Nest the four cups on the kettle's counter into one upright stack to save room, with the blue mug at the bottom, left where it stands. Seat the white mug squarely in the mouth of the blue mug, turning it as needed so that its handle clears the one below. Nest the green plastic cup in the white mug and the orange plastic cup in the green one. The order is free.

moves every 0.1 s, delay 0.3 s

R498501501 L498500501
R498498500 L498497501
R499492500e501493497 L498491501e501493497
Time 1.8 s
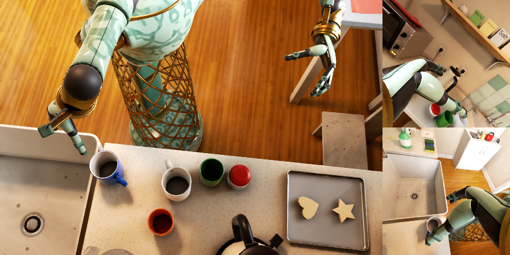C569 R437661308499589455430531564081t513490603i518589604m503590605e463627366 L561670350416504446446491584081t513510603i518411604m503411605e560648437

R498485501e501484498 L498484500e501485496
R498479501e500480497 L498479500e500480496
R498475501e499480496 L498474501e499478497
R498477501e500481496 L498476501e500479497
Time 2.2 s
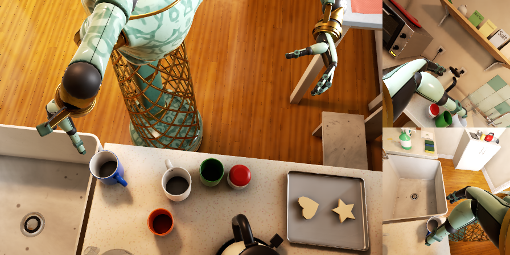C569 R437659308499589455430531564081t513490603i518589604m503590605e463626366 L561669350416504446446491584081t513510603i518411604m503411605e560647438

R498481500e501481497 L498480501e501481496
R499481500e501481497 L498480500e501481496
R499481500e501481497 L498480500e501481496
R498481500e501481497 L498480501e501481497
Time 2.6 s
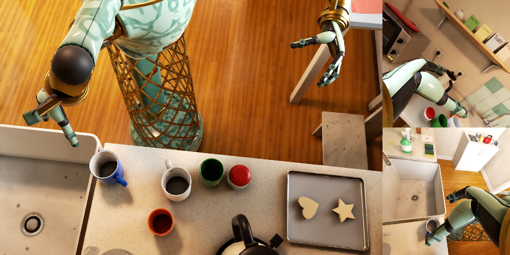C569 R437648308499589455430531564081t513490603i518589604m503590605e462617366 L560657350416504446446491584081t513510603i518411604m503411605e559637438

R498480501e501481497 L498479501e501480497
R498483501e501481498 L498482501e501482496
R498490501e502484498 L498489501e503486495
hold
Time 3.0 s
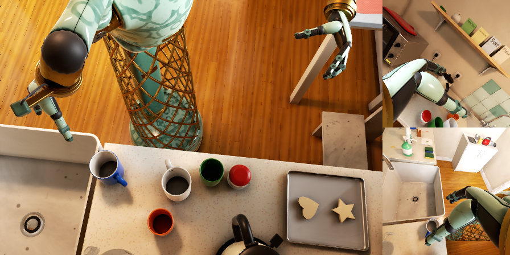C569 R437640308499589455430531564081t513490603i518589604m503590605e462608366 L561650349416504446446491584081t513510603i518411604m503411605e559628438

hold
hold
hold
hold
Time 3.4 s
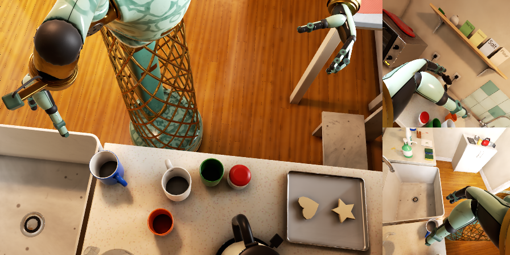C569 R437635308499589455430531564081t513490603i518589604m503590605e463601366 L560644350416504446446491584081t513510603i518411604m503411605e560622437

L496507496500500498500t500499500i500501500
L494515490501499496500t500492502i500505501m500503500
L492524483502498494500t500498501i500502501
L490531479502498493500
L489536477502498493500
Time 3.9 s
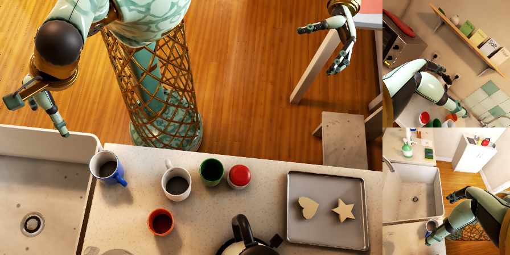C569 R437635308499589455430531564081t513490603i518589604m503590605e463601366 L560646349416505446446492584081t513510603i518411604m503411605e560623437

L487538476502497493500
L484538477502497493500
L482538479503498492500
L480538481503497492500
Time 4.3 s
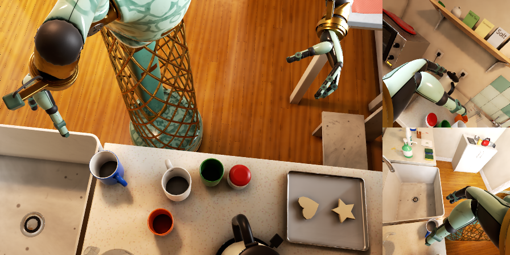C569 R437635308499589455430531564081t513490603i518589604m503590605e463601366 L557659340418515444443495582081t513508604i518413605m503413605e563628429

L478539482502497492500e500527478
L476539484502498492500e497526477
L474538485502498492500e495527478
L473538487503497492500e491522475
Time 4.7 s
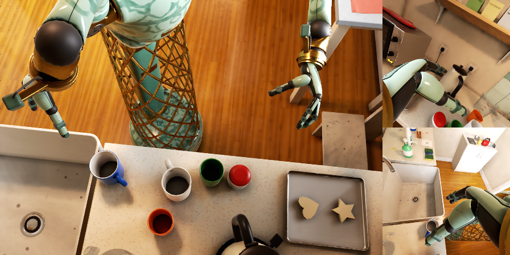C569 R437635308499589455430531564081t513490603i518589604m503590605e463601367 L550677329423525442440498580081t513508604i518414605m503413605e565639420

L471537490503497491500e487515470
L470537492502497491500e482512468
L470536494502497491500e479512469
L471533496503497491500e478513472
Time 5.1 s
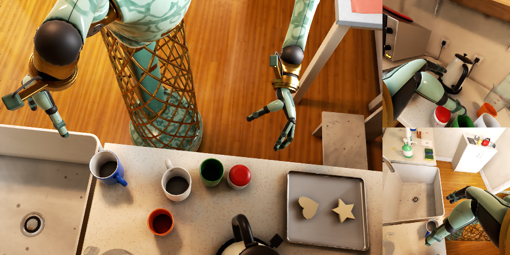C569 R437635308499589455430531564081t513490603i518589604m503590605e463601367 L540695322428536441437502578081t513508604i518414605m503413605e562650410

L473529499503498491500e479513477
L478523500502498493500
L485516501501498495500
L492508502501499497500
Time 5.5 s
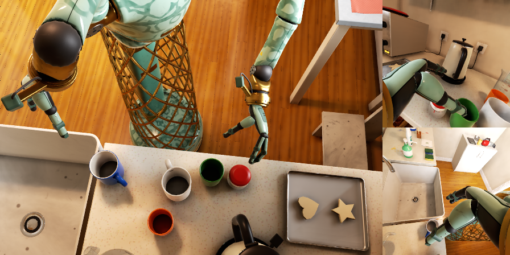C569 R436635308499590455430531564081t513490603i518589604m503590605e463601367 L527711318436547439435508575081t513508604i518414605m503413605e554655397

hold
hold
hold
hold
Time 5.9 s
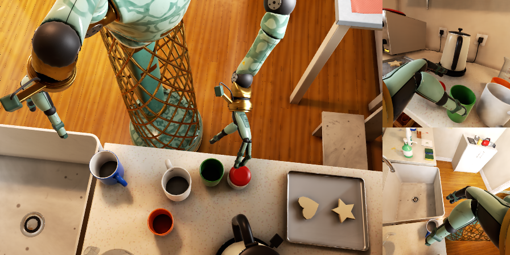C569 R436635308499590455430531565081t513490603i518589604m503590605e463601367 L520719318442554439434512574081t513508604i518414605m503413605e548658392

hold
L499499502
L499499503
hold
hold
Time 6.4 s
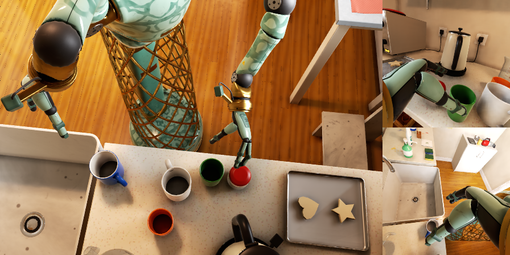C569 R436635308499590455430531564081t513490603i518589604m503590605e463601367 L520719318442554439434512574081t513508604i518414605m503413605e548658392

hold
L495505496
L490511490
L487515487
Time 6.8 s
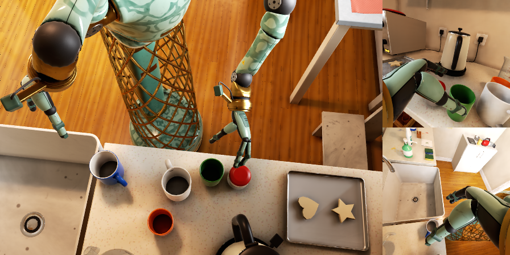C569 R436635308499590455430531565081t513490603i518589604m503590605e463601367 L520719318442554439434512574081t513508604i518414605m503413605e548658392

L486516486
L487514488
L490511492500500501500
L494506497
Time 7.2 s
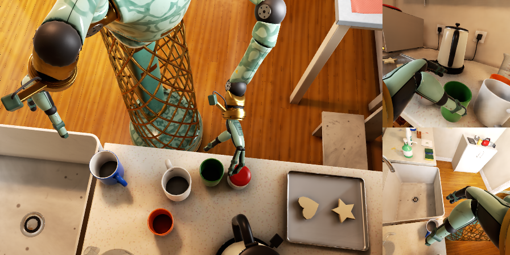C569 R436635308499590455430531564081t513490603i518589604m503590605e463601367 L516724313442554439434512574081t513508604i518414605m503413605e543663389

L497502500
hold
L500500502
Lt500494500i500503500m500504500
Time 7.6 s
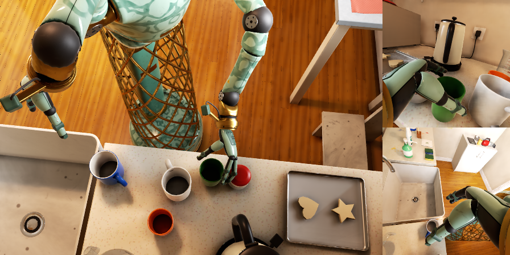C569 R436635308499590455430531565081t513490603i518589604m503590605e463601367 L512728309441553439434511574081t513508604i518414605m503413605e537669387

Lt500488500i500511500m500512500
Lt500489500i500511500
Lt500496500i500502500m500501500
Lt500491500i500504500m500502500
Lt500488500i500506500m500504500
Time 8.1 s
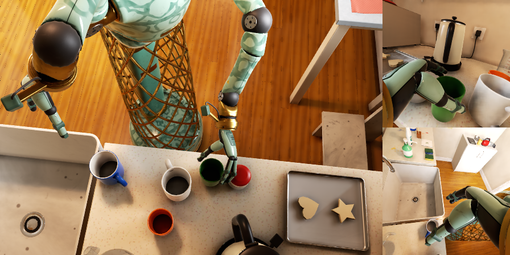C569 R436635308499590455430531565081t513490603i518589604m503590605e463601367 L512729309441553439434511574076t513504605i518416606m503416605e536670387

Lt500488500i500508500
Lt500489500m500508500
Lt500492500i500503500m500507500
Lt500494500i500501500m500506500
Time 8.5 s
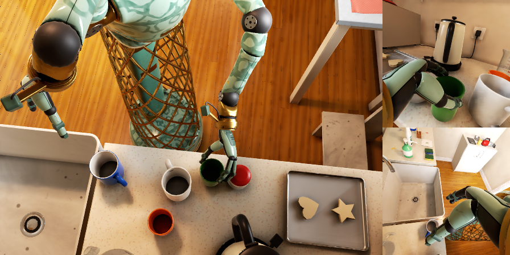C569 R436635308499590455430531565081t513490603i518589604m503590605e463601367 L512729309441553439434511574058t513494605i518426606m503422605e537670387

Lt499496500i499500500
L500497502t499497500i500499500m501505500
L500489502
L499478502i500501500
L498467501500503500500t500493500i500503500m500506500
L496457500500506500500t500492500
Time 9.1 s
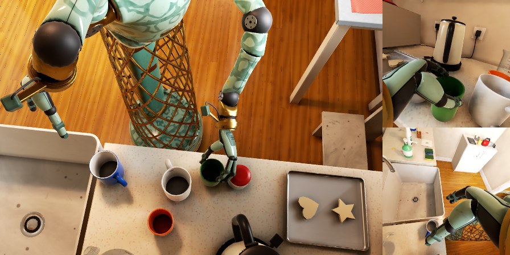C569 R436635308499590455430531565081t513490603i518589604m503590605e463601367 L512728309441553439434511574057t513494605i518428606m503422606e537669387

L495451500499508500500
L494449499499509500500t500493500e501458501
L489450497500510500500t500494500i500501500e496462501
L482455495500510500500
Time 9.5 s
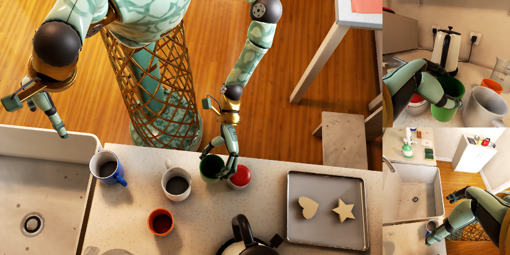C569 R436635308499590455430531565081t513490603i518589604m503590605e463601367 L511715309439554442437511577057t513494605i518428606m503422606e540656386

L471469490500510501500t500495500
L462487487500510501500m501505500
L464508488499509500500
L471523490499508500500
